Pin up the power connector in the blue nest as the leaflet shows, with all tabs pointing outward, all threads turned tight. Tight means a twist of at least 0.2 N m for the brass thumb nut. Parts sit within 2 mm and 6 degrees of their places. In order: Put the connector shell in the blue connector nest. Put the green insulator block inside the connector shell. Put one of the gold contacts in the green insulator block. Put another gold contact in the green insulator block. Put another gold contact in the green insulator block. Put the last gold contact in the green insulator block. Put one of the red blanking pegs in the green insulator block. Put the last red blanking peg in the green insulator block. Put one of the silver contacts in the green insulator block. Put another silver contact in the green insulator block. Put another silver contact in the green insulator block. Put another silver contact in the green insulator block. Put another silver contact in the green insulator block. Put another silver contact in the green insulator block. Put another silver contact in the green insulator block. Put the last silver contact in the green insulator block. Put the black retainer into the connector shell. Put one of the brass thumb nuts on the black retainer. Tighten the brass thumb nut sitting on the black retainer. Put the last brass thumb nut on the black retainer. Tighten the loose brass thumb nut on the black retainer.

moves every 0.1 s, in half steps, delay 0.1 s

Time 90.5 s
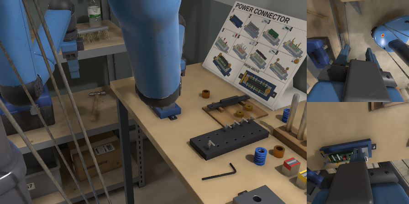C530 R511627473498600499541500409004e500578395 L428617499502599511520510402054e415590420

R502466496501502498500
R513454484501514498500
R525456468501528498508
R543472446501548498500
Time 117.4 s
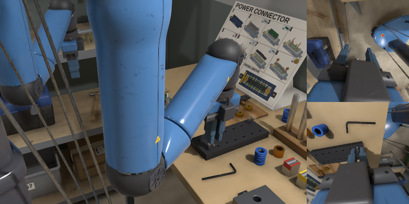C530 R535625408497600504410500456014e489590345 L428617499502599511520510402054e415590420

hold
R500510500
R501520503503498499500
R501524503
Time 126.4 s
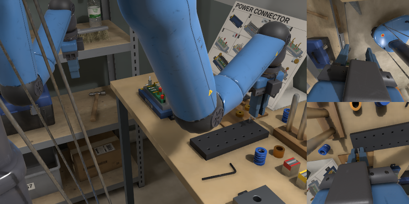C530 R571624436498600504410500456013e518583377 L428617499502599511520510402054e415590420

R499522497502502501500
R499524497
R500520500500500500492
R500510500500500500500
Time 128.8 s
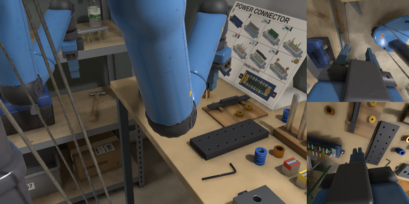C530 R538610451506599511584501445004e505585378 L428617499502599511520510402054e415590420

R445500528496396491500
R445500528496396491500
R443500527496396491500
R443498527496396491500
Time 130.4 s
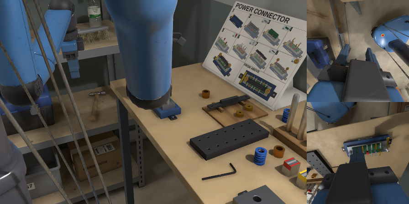C530 R498618471500600499459501591004e495579394 L428617499502599510520510402054e415590420

R500500500
hold
R499506502503500499500
R501512503504500497500
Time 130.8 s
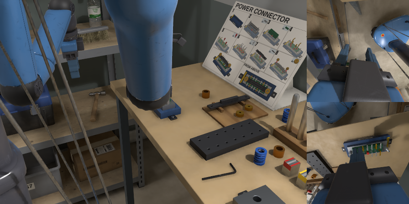C530 R498618471500600500459500591004e495579394 L428617499502599511520510402054e415590420

R500514500
R500514500
R500520500
R500526500
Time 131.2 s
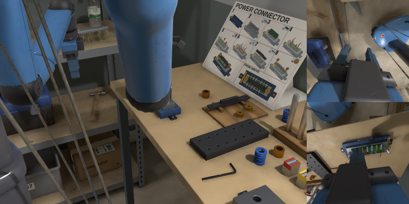C530 R498621472501600501459499591004e495580393 L428617499502599511520510402054e415590420

R500528500
R501526498
R501516498
hold
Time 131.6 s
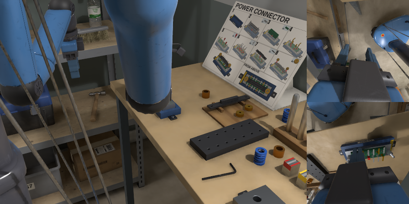C530 R498627472501600501459499591004e495580392 L428617499502599511520510402054e415590420

hold
R500500500500500500510
R500500500500500500504
R500490500
R500472500
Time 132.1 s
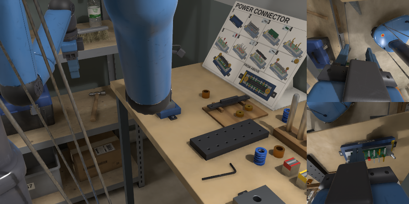C530 R498627472501600501459499591004e495580392 L428617499502599511520510402054e415590420

R513458500
R536456500497500501500
R564466499496500503521
R590484499
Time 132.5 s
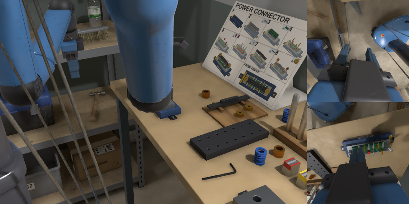C530 R502619472501600501459500591005e496579394 L428617499502599511520510402054e415590420

R604496499
R608500499
R608500499
R606500498
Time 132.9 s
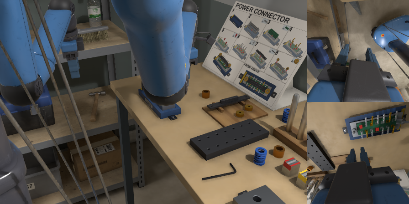C530 R524617472499600500459500591025e505577396 L428617499502599511520510402054e415590420

R606498500
R606498500
R598506498
R584520498
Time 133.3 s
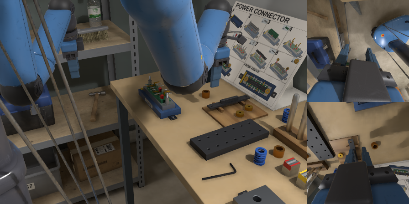C530 R547617472499600500459500591026e515572400 L428617499502599511520510402054e415590420

R558534500
R527544500
R504540500
R498520499
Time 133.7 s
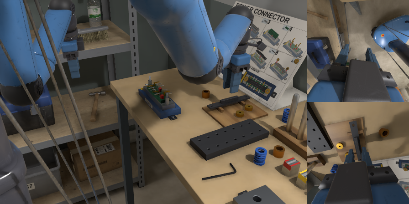C530 R561625472499600500459500591026e522568402 L428617499502599511520510402054e415590420

hold
hold
hold
R500472500
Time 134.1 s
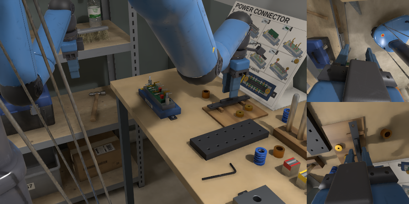C530 R560627472500600500459500591026e522569402 L428617499502599511520510402054e415590420

R497444501
R478428504500502500500
R453430505500504500474
R425454507
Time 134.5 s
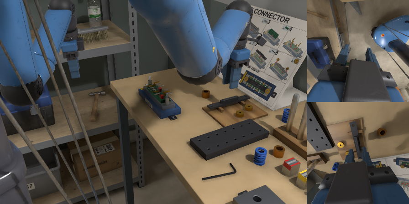C530 R559617472500600500460500592026e521569402 L428617499502599511520510402054e415590420

R404484507500504500500
R394498509499506502500
R393500511499504502500
R396500510499504502500
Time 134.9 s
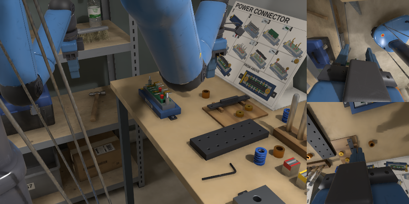C530 R539611474500600501463500593000e512573401 L428617499502599511520510402054e415590420

R398500511500506500500
R396500510
R399502509499504502500
R415508508500504500500
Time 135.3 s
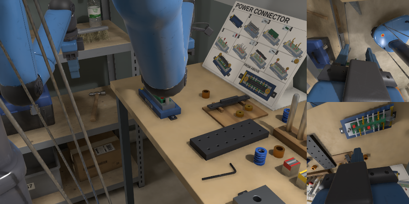C530 R516611476501600500466500594000e502575400 L428617499502599511520510402054e415590420

R436516506501504498500
R462528503501502498500
R486538502502500496500
R498540499503500495500
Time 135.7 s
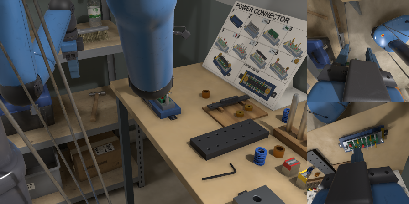C530 R501615477502600501468500595000e496576399 L428617499502599511520510402054e415590420

R500538500503500495500
R502522501
hold
R500500500
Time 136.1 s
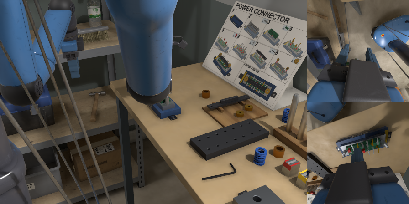C530 R501622477505600502469500595000e495577397 L428617499502599511520510402054e415590420

hold
hold
hold
R500506500498500499500
R499512502
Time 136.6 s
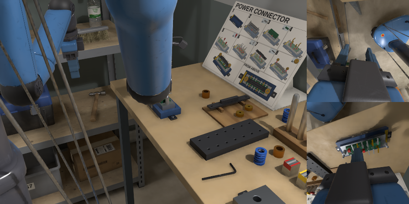C530 R501623477505600502469500595000e495577397 L428617499502599511520510402054e415590420

R499512502
R500508500
R500506500
R500504500
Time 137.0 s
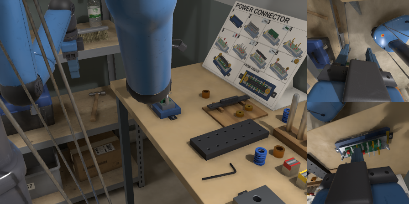C530 R501625478506600501469501595000e495577398 L428617499502599511520510402054e415590420

hold
hold
R501502498501494498500
R501502498501488498500
R500502500500484500500
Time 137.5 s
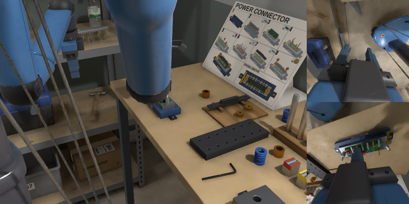C530 R501625478506600502467500594000e495577397 L428617499502599511520510402054e415590420

R500502500500484500500
hold
R503500499
R501492498
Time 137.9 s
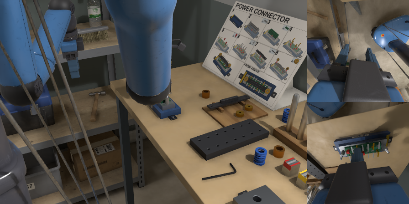C530 R501625478506600502458500591000e495578397 L428617499502599511520510402054e415590420

R496484498500500500514
R487478495
R481478493
R486486493
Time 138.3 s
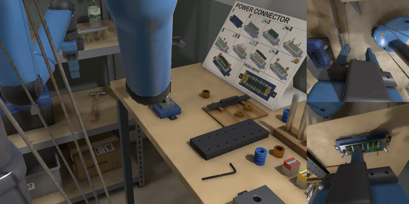C530 R500622477506600502458500591000e494578397 L428617499502599510520510402054e415590420

hold
hold
hold
hold
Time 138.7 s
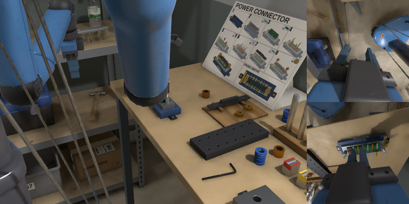C530 R498621476506600502458500591014e494578396 L428617499502599511520510402054e415590420

hold
hold
R521486497497500505500
R547476495496500512512
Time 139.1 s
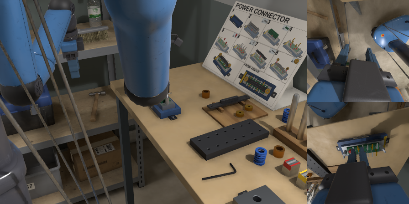C530 R499620476505600502458500591014e494578396 L428617499502599511520510402054e415590420

R575482493497500510500
R598496492
R607500492
R607500492500502500500
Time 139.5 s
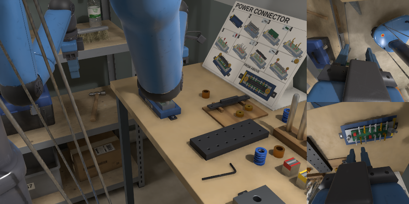C530 R517618475500600500458500591026e501577398 L428617499502599511520510402054e415590420

R606498491
R607498489
R607498492
R604502490499502497500
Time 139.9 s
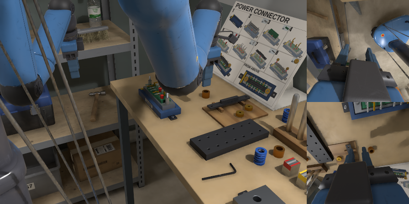C530 R541617473499600500458499591026e511574400 L428617499502599511520510402054e415590420

R594512492
R575524493
R544540498
R516546499
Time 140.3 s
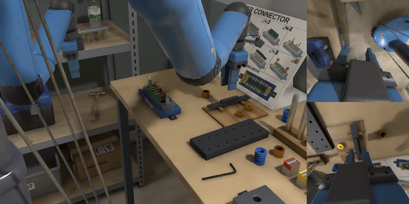C530 R560621472500600500459500591026e521569402 L428617499502599511520510402054e415590420

R501530498
hold
R497500501
hold
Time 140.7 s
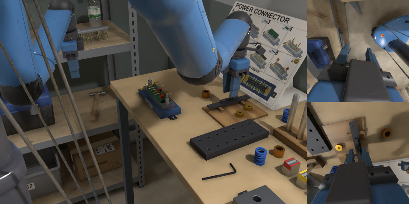C530 R560627472500600500459500591026e522569402 L428617499502599511520510402054e415590420

hold
hold
R501512498
R501524498
R499528497
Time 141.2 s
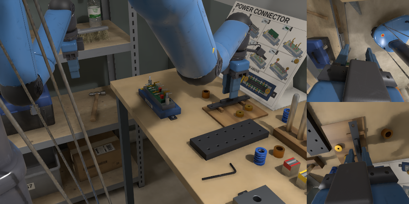C530 R561629472500600500459500591026e521569402 L428617499502599511520510402054e415590420

R500524500
R500516500
hold
hold
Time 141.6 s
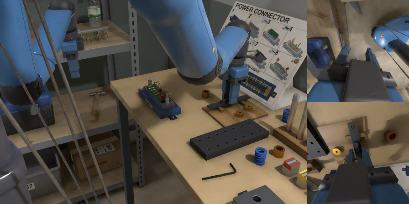C530 R561633472500600500459500591026e522569402 L428617499502599511520510402054e415590420

R500498500502500501474
hold
hold
hold
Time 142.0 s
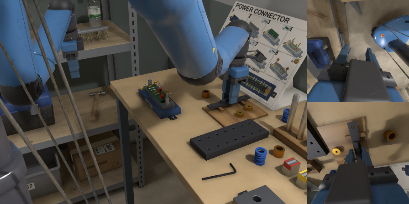C530 R561633472500600501459499591026e522569402 L428617499502599511520510402054e415590420

hold
hold
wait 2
R498498499
R498484499
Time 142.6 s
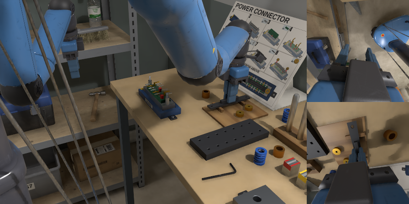C530 R561633472500600501459499591009e522569402 L428617499502599511520510402054e415590420

R500466500
R500458500
R500462500
R500478500
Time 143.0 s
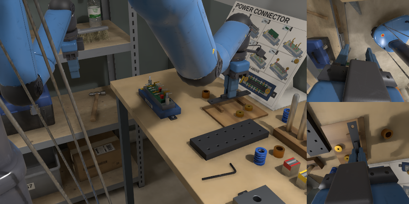C530 R560627472500600501459499591009e521569401 L428617499502599511520510402054e415590420

R500492500
hold
hold
R497472501500504500500
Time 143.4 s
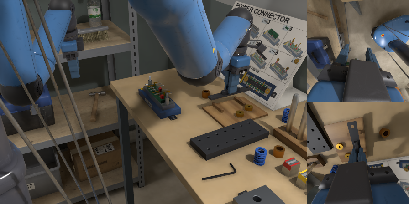C530 R560624472500600501459499591009e521569402 L428617499502599511520510402054e415590420

R487446503500510500500
R456448507498534499500
R422462512497558501500
R403480518499572502500
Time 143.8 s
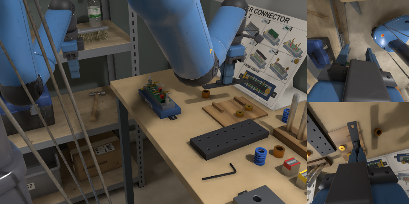C530 R554615473500600500477500597009e520570402 L428617499502599511520510402054e415590420

R398492520499578502500
R396500519499578502500
R396500519500578500500
R397500517500580500500
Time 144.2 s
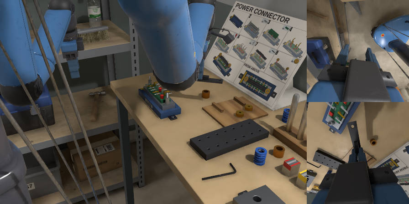C530 R531613477500600500535500594009e510572402 L428617499502599510520510402054e415590420

R399500518501580503500
R402500517501578503500
R409502516499572502500
R434514511500550500500
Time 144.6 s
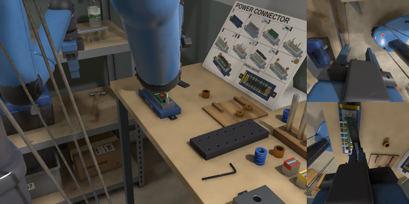C530 R509614480500600500582500558009e500573403 L428617499502599511520510402054e415590420

R462526508500530500500
R485520503
hold
hold
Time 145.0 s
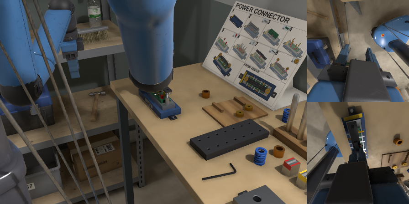C530 R501618482500600500591500541009e496573403 L428617499502599511520510402054e415590420

hold
R500506500502502501500
R498512499503502499500
R500514500
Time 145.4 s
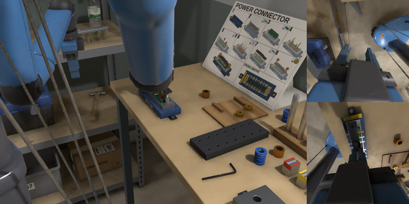C530 R502618482500600500592500540009e496574403 L428617499502599511520510402054e415590420

R500514500
R501518498
R501522498
R500514500
